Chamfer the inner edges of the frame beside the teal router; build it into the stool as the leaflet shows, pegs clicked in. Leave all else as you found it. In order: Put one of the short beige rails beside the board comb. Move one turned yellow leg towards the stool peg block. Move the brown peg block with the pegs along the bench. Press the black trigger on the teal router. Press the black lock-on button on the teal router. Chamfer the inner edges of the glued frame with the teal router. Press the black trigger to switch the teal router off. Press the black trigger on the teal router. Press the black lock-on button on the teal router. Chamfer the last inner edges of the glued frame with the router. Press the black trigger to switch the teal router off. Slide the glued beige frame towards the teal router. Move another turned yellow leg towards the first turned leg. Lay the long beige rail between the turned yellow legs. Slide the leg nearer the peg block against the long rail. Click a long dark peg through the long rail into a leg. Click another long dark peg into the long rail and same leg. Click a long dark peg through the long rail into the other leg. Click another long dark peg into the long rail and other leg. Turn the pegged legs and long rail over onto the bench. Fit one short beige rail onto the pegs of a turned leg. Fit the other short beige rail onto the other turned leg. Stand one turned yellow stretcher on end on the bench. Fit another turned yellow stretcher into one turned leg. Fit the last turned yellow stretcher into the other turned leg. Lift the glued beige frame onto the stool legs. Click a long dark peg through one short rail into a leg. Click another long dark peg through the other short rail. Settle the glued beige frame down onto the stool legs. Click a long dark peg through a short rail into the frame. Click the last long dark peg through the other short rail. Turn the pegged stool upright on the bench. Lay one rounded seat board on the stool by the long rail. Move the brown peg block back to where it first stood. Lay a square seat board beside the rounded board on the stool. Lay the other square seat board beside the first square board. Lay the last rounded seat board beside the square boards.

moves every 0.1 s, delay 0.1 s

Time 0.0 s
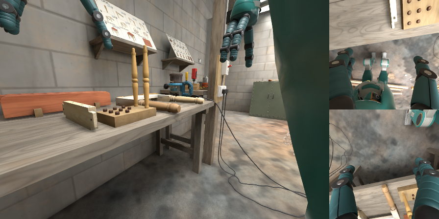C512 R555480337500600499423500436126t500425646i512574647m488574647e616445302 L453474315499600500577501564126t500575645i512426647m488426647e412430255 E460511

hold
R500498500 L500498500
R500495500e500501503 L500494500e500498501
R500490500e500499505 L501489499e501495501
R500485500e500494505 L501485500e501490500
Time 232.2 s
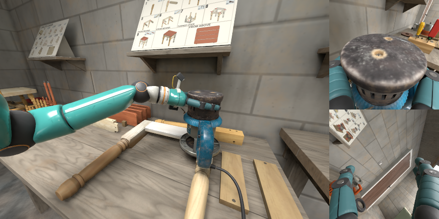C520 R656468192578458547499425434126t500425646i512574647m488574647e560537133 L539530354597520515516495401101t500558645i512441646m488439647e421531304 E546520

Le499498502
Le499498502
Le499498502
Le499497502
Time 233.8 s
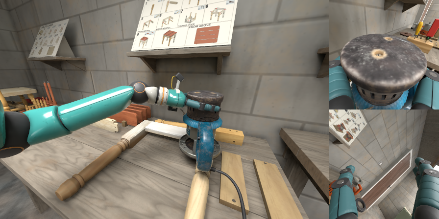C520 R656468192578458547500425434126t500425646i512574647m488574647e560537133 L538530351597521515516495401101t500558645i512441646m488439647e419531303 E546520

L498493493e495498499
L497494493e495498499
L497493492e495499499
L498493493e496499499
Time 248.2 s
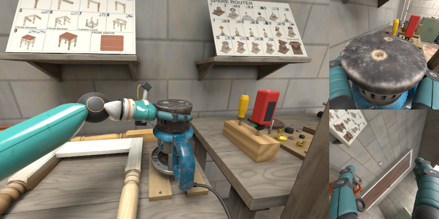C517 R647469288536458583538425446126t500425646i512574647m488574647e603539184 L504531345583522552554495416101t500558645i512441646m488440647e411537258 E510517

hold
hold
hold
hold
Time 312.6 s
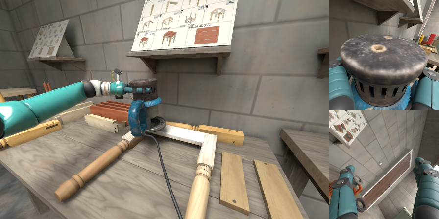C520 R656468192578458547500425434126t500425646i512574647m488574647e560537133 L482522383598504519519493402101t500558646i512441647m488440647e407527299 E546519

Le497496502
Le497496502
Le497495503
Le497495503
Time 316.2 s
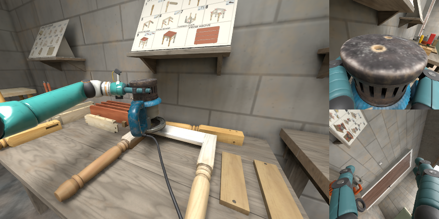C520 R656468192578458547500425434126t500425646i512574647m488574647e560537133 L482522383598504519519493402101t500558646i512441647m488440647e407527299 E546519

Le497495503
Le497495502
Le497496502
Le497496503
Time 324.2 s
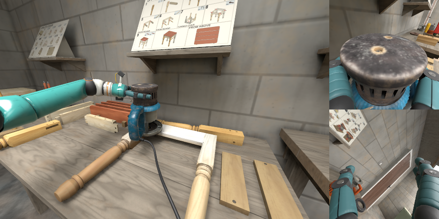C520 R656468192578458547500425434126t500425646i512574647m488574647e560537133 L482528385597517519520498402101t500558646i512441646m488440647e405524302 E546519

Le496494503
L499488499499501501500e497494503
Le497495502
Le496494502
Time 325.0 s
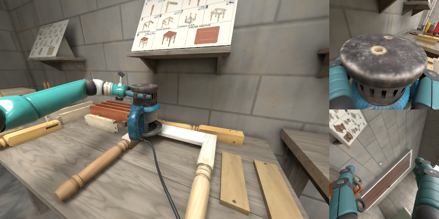C520 R656467192578458547499425434126t500425646i512574647m488574647e560537133 L482528385597518519520498402101t500558646i512441646m488440647e405524302 E546519

L499494500499500500500e499497502
L499493500e498496501
L499492499e498496502
L499493499e497496502
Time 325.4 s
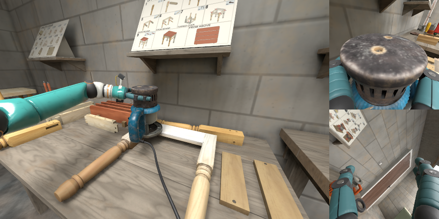C520 R656467192578458547499425434126t500425646i512574647m488574647e560537133 L482530386597517519520498402101t500558646i512441646m488440647e407525302 E546519

Le496495502
Le496496501
Le497496501
Le497496501
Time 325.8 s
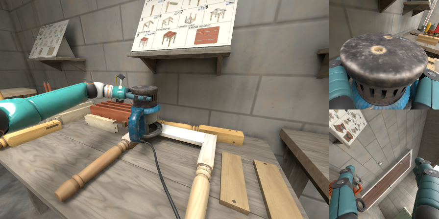C520 R656468192578458547500425434126t500425646i512574647m488574647e560537133 L482530386597516519520498402101t500558646i512441646m488440647e407525302 E546519

Le496496501
Le496496501
Le497496501
Le497496501
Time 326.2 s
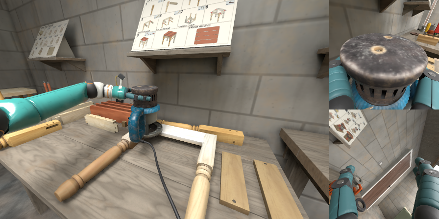C520 R656468192578458547500425434126t500425646i512574647m488574647e560537133 L482530386597516519520498402101t500558646i512441646m488440647e407525302 E546519

Le496496501
Le496496501
Le497496501
Le497496501
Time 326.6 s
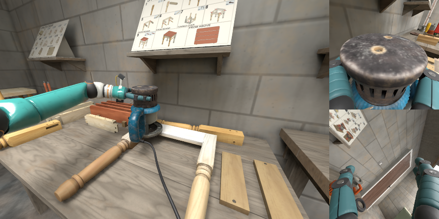C520 R656468192578458547500425434126t500425646i512574647m488574647e560537133 L482530386597516519520498402101t500558646i512441646m488440647e407525302 E546519

Le496496501
Le496496501
Le497496501
Le497496501
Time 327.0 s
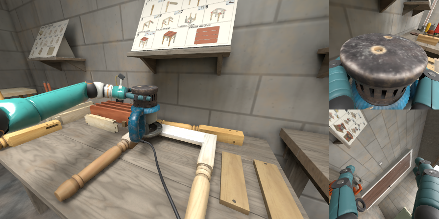C520 R656468192578458547500425434126t500425646i512574647m488574647e560537133 L482530386597516519520498402101t500558646i512441646m488440647e407525302 E546519

Le496495501
Le496496501
Le497496501
Le497496501
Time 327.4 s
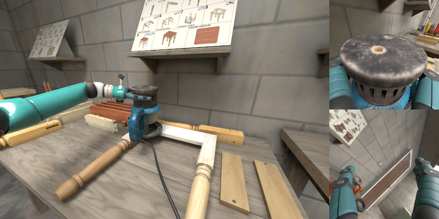C520 R656468192578458547500425434126t500425646i512574647m488574647e560537133 L482530386597516519520498402101t500558646i512441646m488440647e407525302 E546519

Le496495501
Le496496501
Le497496501
Le497496501
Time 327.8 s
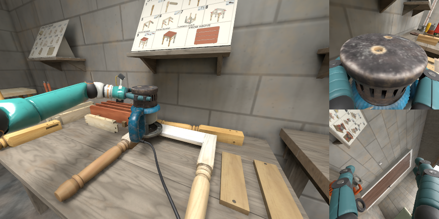C520 R656468192578458547500425434126t500425646i512574647m488574647e560537133 L482530386597516519520498402101t500558646i512441646m488440647e407525302 E546519

Le496496501
Le496496501
Le497496501
Le497496501
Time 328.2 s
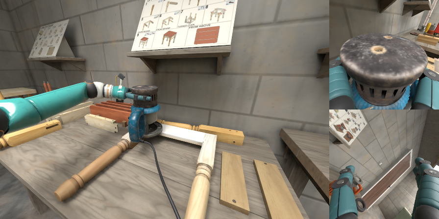C520 R656468192578458547500425434126t500425646i512574647m488574647e560537133 L482530386597516519520498402101t500558646i512441646m488440647e407525302 E546519

Le496496501
Le496496501
Le497496501
Le497496501
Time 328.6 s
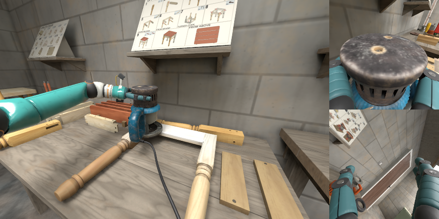C520 R656467192578458547500425434126t500425646i512574647m488574647e560537133 L482530386597516519520498402101t500558646i512441646m488440647e407525302 E546519

Le496495501
Le496495501
Le497496501
Le497496501
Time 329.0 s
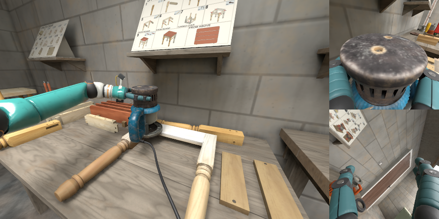C520 R656468192578458547499425434126t500425646i512574647m488574647e560537133 L482530386597516519520498402101t500558646i512441646m488440647e407525302 E546519

Le496496501
Le496496501
Le497496501
Le497496501
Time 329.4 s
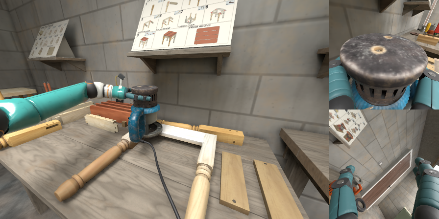C520 R656468192578458547500425434126t500425646i512574647m488574647e560537133 L482530386597516519520498402101t500558646i512441646m488440647e407525302 E546519

Le497496501
Le496496501
Le496496501
L499493499e497495502
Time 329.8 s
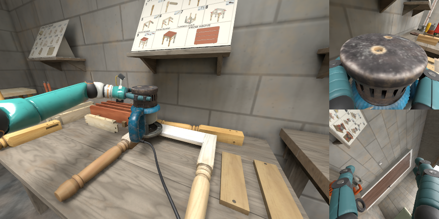C520 R656468192578458547500425434126t500425646i512574647m488574647e560537133 L482530386597516519520498402101t500558646i512441646m488440647e407525302 E546519

L498493500e497495502
L498493501e498495503
L497493503e498495504
L497492504501501501500e499494504
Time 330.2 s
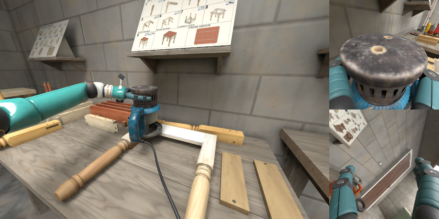C520 R656468192578458547500425434126t500425646i512574647m488574647e560537133 L481531386597516519520497402101t500558646i512441646m488440647e407525302 E546519

L496492504e498494505
L496492504e498494505
L496492504e498493504
L496492505e499493505
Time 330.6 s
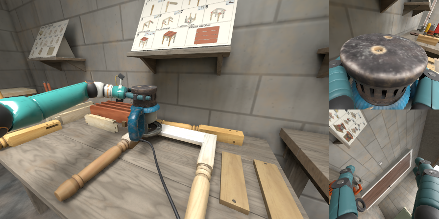C520 R656468192578458547500425434126t500425646i512574647m488574647e560537133 L481530388597516519519497402101t500558646i512441646m488440647e408524304 E546519

L496492505e499494505
L497492504e499495504
L497492504e499495504
Le498494503
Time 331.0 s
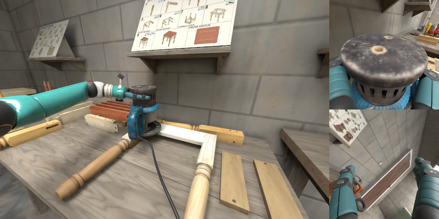C520 R656468192578458547500425434126t500425646i512574647m488574647e560537133 L480530390597516519519497402101t500559646i512442646m488440647e408523305 E546519

Le498495502
Le498496502
L499492501e498496502
Le497496501
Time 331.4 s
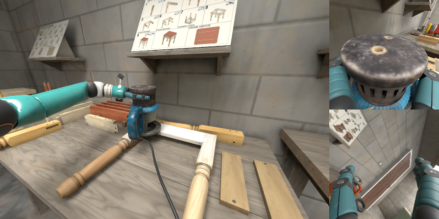C520 R656468192578458547500425434126t500425646i512574647m488574647e560537133 L480530390597516519519497402101t500559646i512442646m488440647e408523305 E546519

L499492501501500501500e497496501
Le497496501
Le498496501
L499492500e498496501
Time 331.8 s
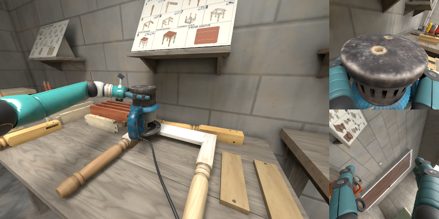C520 R656468192578458547500425434126t500425646i512574647m488574647e560537133 L480530390597517519520497402101t500559646i512442646m488440647e408523305 E546519

Le498497501
Le498497502
Le498496502
Le498496501
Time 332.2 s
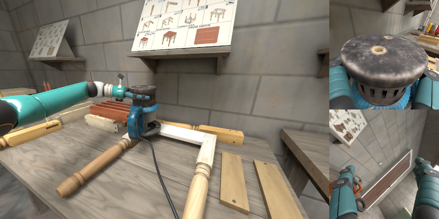C520 R656468192578458547500425434126t500425646i512574647m488574647e560537133 L480530390597517519520497402101t500559646i512442646m488440647e408523305 E546519

Le497496502
Le497496502
Le498496502
Le498496501
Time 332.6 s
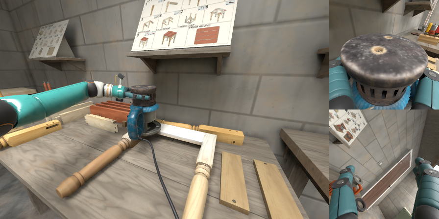C520 R656468192578458547500425434126t500425646i512574647m488574647e560537133 L480530390597517519520497402101t500559646i512442646m488440647e408523305 E546519

Le498496501
Le497496502
Le497496502
Le498497501
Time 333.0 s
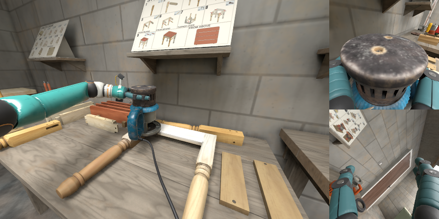C520 R656468192578458547500425434126t500425646i512574647m488574647e560538133 L480531390597517519520497402101t500559646i512442646m488440647e408523305 E546519

Le498496501
Le497496502
Le497496502
Le498497501
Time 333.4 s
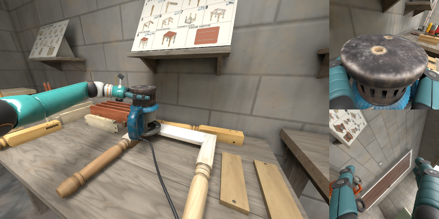C520 R656468192578458547500425434126t500425646i512574647m488574647e560537133 L480530390597517519520497402101t500559646i512442646m488440647e408523305 E546519

Le498496501
Le498496501
Le498496502
Le497496502
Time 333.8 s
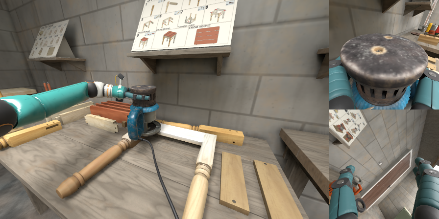C520 R656468192578458547499425434126t500425646i512574647m488574647e560538133 L480531390597517519520497402101t500559646i512442646m488440647e408523305 E546519

Le497496502
Le498497501
Le498497501
Le498496502
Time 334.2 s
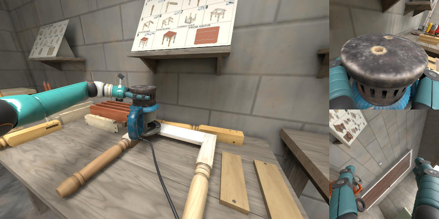C520 R656468192578458547500425434126t500425646i512574647m488574647e560537133 L480530390597517519520497402101t500559646i512442646m488440647e408523305 E546519

Le498496501
Le497496501
Le497496502
Le498496502
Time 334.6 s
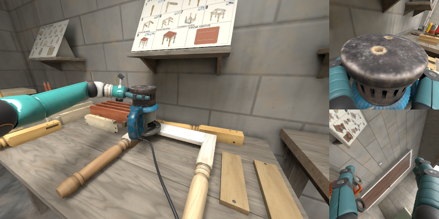C520 R656468192578458547500425434126t500425646i512574647m488574647e560537133 L480530390597517519520497402101t500559646i512442646m488440647e408523305 E546519

Le498496501
Le498496501
Le497496501
Le498497501
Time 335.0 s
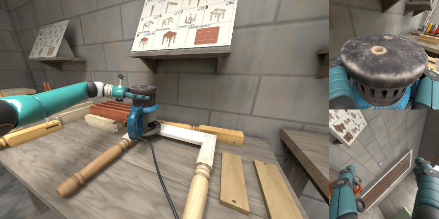C520 R656468192578458547500425434126t500425646i512574647m488574647e560538133 L480531390597517519520497402101t500559646i512442646m488440647e408523305 E546519

Le498497501
Le497496502
Le497496502
L499492501e498496502
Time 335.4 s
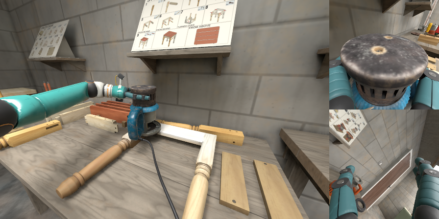C520 R656468192578458547500425434126t500425646i512574647m488574647e560537133 L480530390597517519520497402101t500559646i512442646m488440647e408523305 E546519

Le498495503
L500492501500500501500e498495503
Le499496502
L501493500e499497502
